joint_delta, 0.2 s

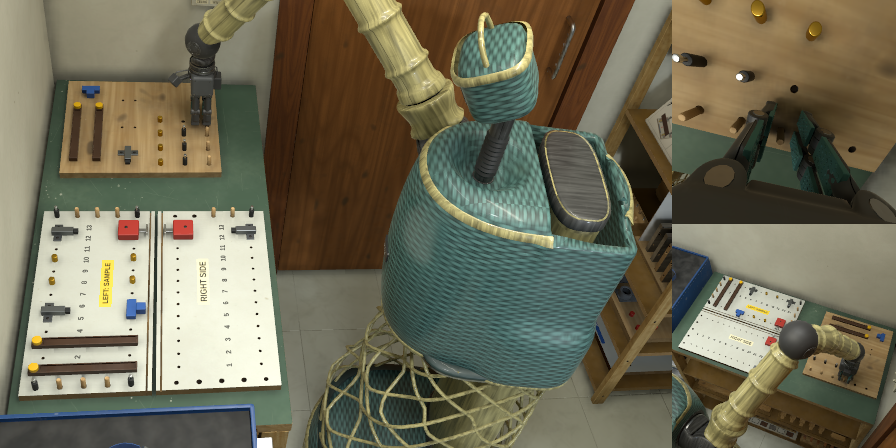R joints 144 16 -20 106 0 -35 -34, 664 -506 44, 0 0 -100, 16 -99 0, 30. Torso joints 578. Base. Camera 479 1203 1472, -9 -69 -72, -99 -1 14

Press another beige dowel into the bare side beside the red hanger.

R500500500500499500498500 B500500500
